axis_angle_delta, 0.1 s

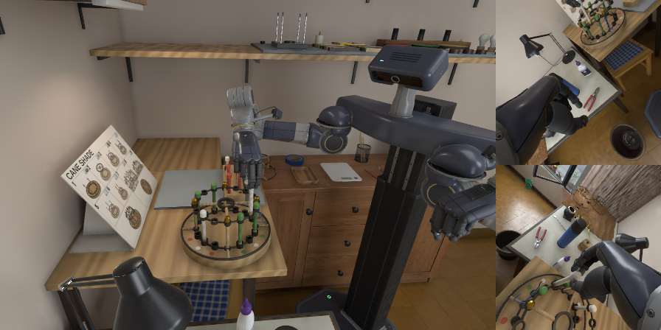R 506 -93 240, 1 2 -100, 34 94 2, 11, tips 15 34 124, 23 60 125, 6 60 125, -10 43 56, -22 42 51. L 248 299 231, 0 -1 -100, -82 57 0, 7, tips 15 -31 125, 15 -62 125, 6 -44 74, -10 -41 66, -21 -39 59. Base. Camera 892 497 639, -48 -76 -44, -85 52 3

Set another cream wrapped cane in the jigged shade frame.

right position: 0.0 0.0 -2.8; gripper: 0.0; thumb: 0.0 1.2 -0.4; index: -0.1 -0.6 -0.2; middle: 0.0 -0.6 -0.3; ring: 0.0 0.0 0.0; little: 0.1 0.0 0.0
left position: 0.0 0.0 0.0; gripper: 0.7; thumb: 0.0 0.0 0.0; index: -0.1 0.0 0.0; middle: 0.0 0.0 0.0; ring: 0.0 0.0 0.0; little: 0.0 0.0 0.0
base: 0.0 0.0 0.0
